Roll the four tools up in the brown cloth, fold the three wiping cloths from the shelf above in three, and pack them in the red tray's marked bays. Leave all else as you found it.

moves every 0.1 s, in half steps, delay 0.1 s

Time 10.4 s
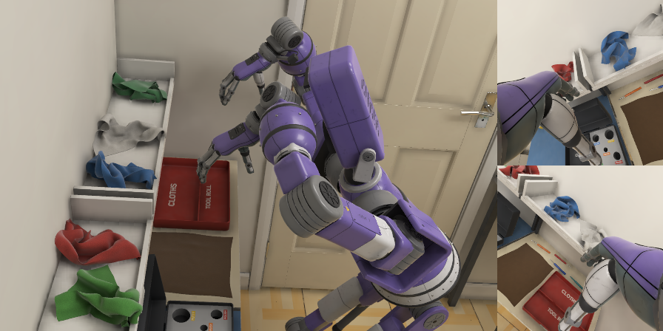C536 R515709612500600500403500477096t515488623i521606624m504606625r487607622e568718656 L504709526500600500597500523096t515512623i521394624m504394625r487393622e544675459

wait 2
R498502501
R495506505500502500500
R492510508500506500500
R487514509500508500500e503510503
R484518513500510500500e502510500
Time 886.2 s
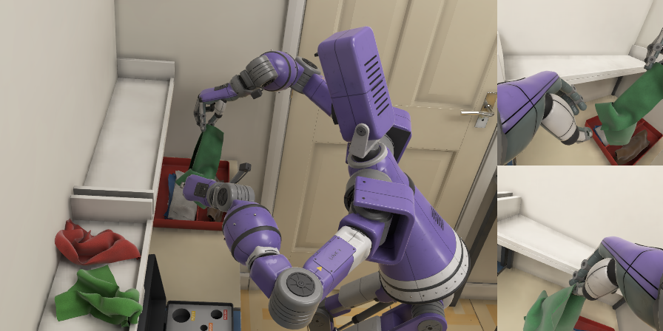C536 R488723595478596484402479507000t515538625i525547625m506550627r490543556e560711661 L491743550510570570597509477030t515476624i524431626m506430626r490460566e542721443

hold
hold
hold
hold
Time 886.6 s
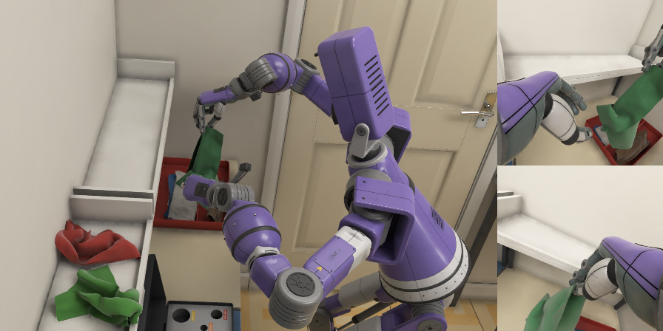C536 R488724594478596484402479506000t515538625i525547625m506550627r490543556e560712660 L491743550510570570597509477030t515476624i524431626m506430626r490460566e542721443

hold
hold
hold
hold
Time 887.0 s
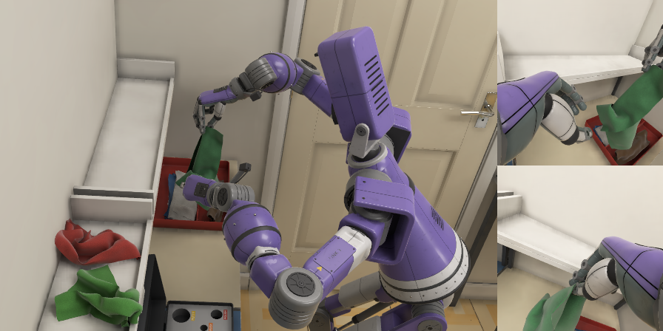C536 R488724595478596484402479506000t515538625i525547625m506550627r490543556e560712660 L491743550510570570597509477030t515476624i524431626m506430626r490460566e542721443

hold
hold
hold
hold
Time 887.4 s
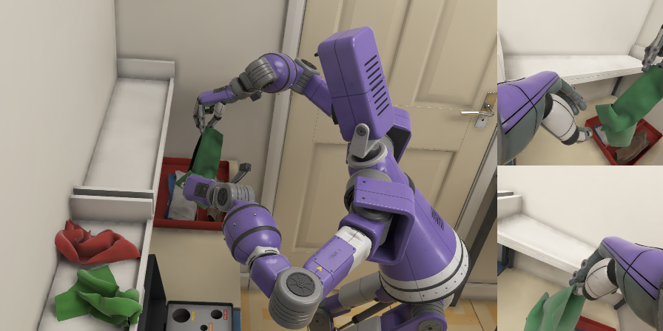C536 R488724595478596484402479507000t515538625i525547625m506550627r490543556e560712660 L491743550510570570597509477030t515476624i524431626m506430626r490460566e542721443

hold
hold
hold
hold
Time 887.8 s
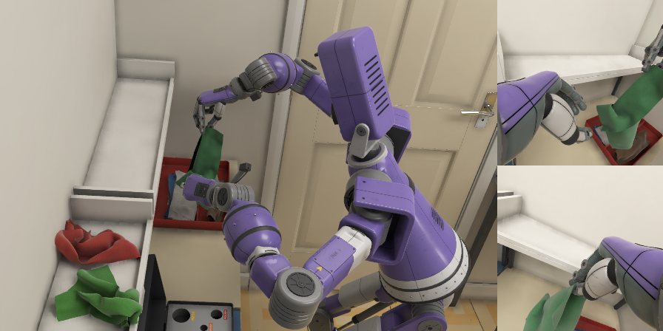C536 R488724595478596484402479507000t515538625i525547625m506550627r490543556e560712660 L491743550510570570597509477030t515476624i524431626m506430626r490460566e542721443

hold
hold
hold
hold
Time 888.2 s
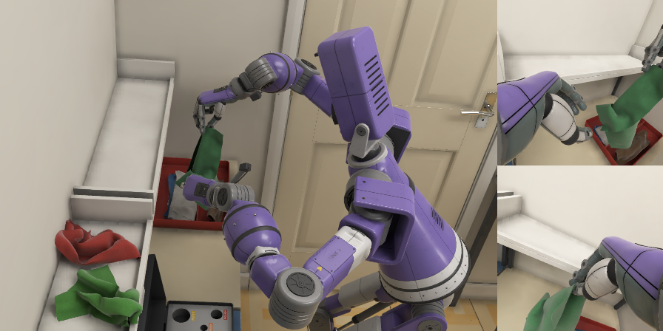C536 R488724595478596484402479507000t515538625i525547625m506550627r490543556e560712660 L491743550510570570597509477030t515476624i524431626m506430626r490460566e542721443

hold
hold
hold
hold
hold
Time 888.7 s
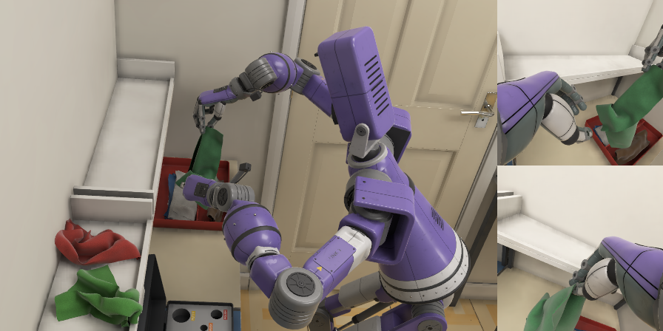C536 R488724595478596484402479506000t515538625i525547625m506550627r490543556e560712660 L491743550510570570597509477030t515476624i524431626m506430626r490460566e542721443

hold
hold
hold
hold
